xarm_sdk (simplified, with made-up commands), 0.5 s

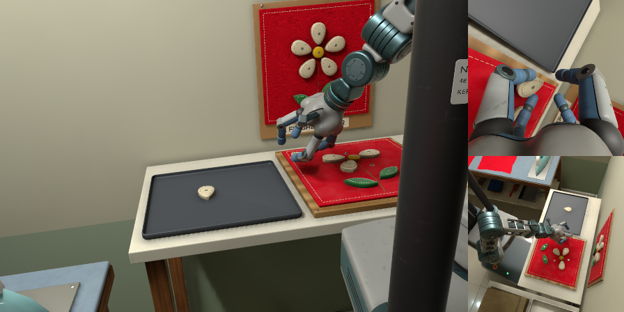R 512 225 73, 44 48 -76, 88 -8 47, 55, tips 0 -37 157, 37 0 156, 0 36 157, -38 0 158. Camera -361 307 409, 92 8 -38, 5 -100 -8
arm.set_servo_cartesian([511.5, 225.2, 73.1, 148.4, -27.4, 100.9])
arm.set_gripper_position(290)
arm.move_thumb(0.0, -37.5, 157.3)
arm.move_index(37.1, 0.0, 156.3)
arm.move_middle(0.0, 36.2, 156.8)
arm.move_ring(-37.5, 0.0, 157.5)

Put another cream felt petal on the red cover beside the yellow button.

arm.set_servo_cartesian([517.4, 107.8, 69.6, 148.6, -27.3, 99.9])
arm.set_gripper_position(283)
arm.move_thumb(0.0, -36.4, 156.6)
arm.move_index(37.8, 0.0, 156.9)
arm.move_middle(0.0, 36.6, 157.0)
arm.move_ring(-34.6, 0.0, 156.5)
